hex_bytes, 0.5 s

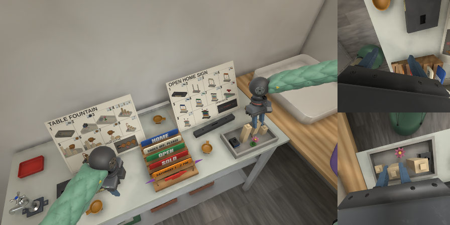R 389 800 590, 13 94 -31, -93 0 -37, 27. L -265 774 304, 0 100 0, 8 0 100, 82. Camera 924, -6 75 66, 100 8 0

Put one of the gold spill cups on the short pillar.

8208088607F480D80AD6CCC955B9E68067F58DE407
